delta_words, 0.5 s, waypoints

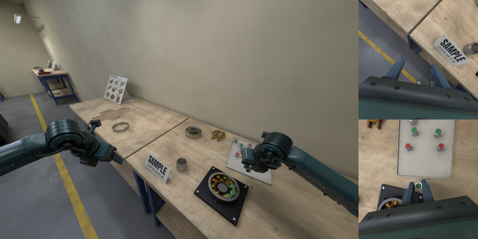R 302 426 348, 10 91 40, 97 0 -26, 19. L -266 366 329, 8 90 43, 99 -1 -16, 68. Base. Head -1 29. Camera 515, 0 49 87, 100 0 0

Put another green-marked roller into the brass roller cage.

R left 102 down 1 near 64 cw 11 close 4 L right 0 B500500500
